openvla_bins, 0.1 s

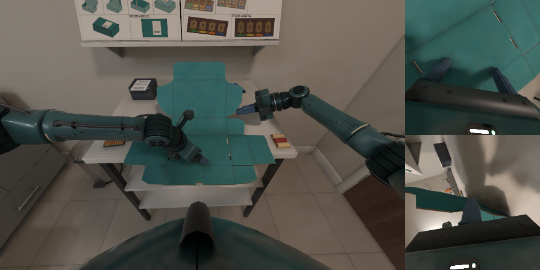R 149 -96 608, -89 18 42, 41 71 57, 0. L -26 62 527, 37 35 86, 70 50 -51, 96. Base. Head -1 44. Camera 431, 0 -72 -70

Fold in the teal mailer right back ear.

132 141 129 125 136 114 0 128 128 128 128 128 128 223 128 128 128 128 128
